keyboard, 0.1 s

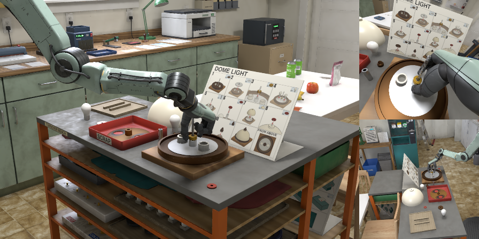R 43 518 1392, -18 94 28, 84 0 54, 23, tips 19 27 149, 20 85 150, 8 52 89, -13 49 80. Base. Camera 606, 0 31 95, 100 1 0

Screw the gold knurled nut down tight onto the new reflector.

> q5 x9 thumb 0 4 0 index 1 -3 0
